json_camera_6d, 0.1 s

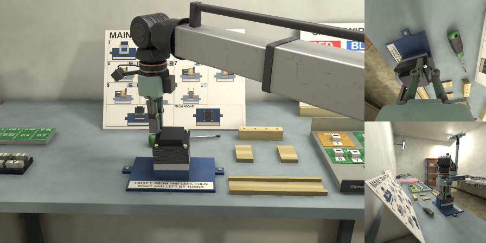R -63 10 954, 2 91 41, 31 -40 86, 10. Base. Camera 505, -2 -91 -41
{"arm": {"position": [-0.063, 0.010, 0.954], "rotation": [-0.951, -0.113, 0.289, 0.310, -0.395, 0.865], "gripper": 0.010}, "base": [0.000, 0.000, 0.000]}

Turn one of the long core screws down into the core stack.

{"arm": {"position": [-0.063, 0.010, 0.954], "rotation": [-0.962, -0.097, 0.256, 0.274, -0.400, 0.875], "gripper": 0.000}, "base": [0.000, 0.000, 0.000]}
